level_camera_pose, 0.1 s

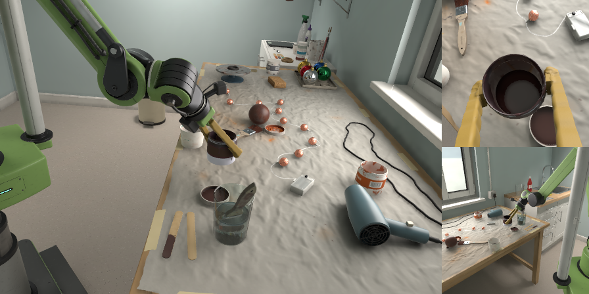R 35 414 776, 43 77 47, 73 1 -68, 81. Camera 530, 3 48 88, 100 -7 0
R509603444543577547573501432081

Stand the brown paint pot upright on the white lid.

R512603437550577539562500421076
